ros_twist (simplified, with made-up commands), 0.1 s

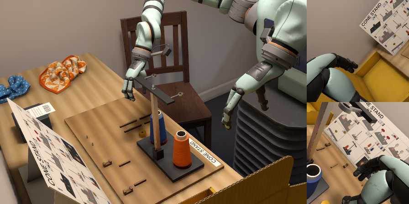R 540 -185 187, -3 13 -99, 96 29 1, 42, tips 13 14 104, 20 68 105, 5 69 105. L 500 269 359, 0 0 -100, -100 0 0, 81, tips 13 10 103, 18 -89 104, 3 -90 105. Base. Camera 892 671 747, -36 -76 -54, -88 46 -6

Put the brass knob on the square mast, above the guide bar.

right_twist: {linear: {x: 0.001, y: 0.006, z: -0.224}, angular: {x: -0.22, y: -0.09, z: 0.07}}
right_gripper: {position: 0.041}
right_thumb: {thumb_x: 0.000, thumb_y: -0.046, thumb_z: -0.003}
right_index: {index_x: 0.000, index_y: 0.000, index_z: 0.000}
right_middle: {middle_x: 0.000, middle_y: 0.000, middle_z: 0.000}
left_twist: {linear: {x: 0.000, y: 0.000, z: 0.000}, angular: {x: 0.00, y: 0.00, z: 0.00}}
left_gripper: {position: 0.081}
left_thumb: {thumb_x: 0.000, thumb_y: 0.000, thumb_z: 0.000}
left_index: {index_x: 0.000, index_y: 0.000, index_z: 0.000}
left_middle: {middle_x: 0.000, middle_y: 0.000, middle_z: 0.000}
cmd_vel: {linear: {x: 0.000, y: 0.000}, angular: {z: 0.00}}
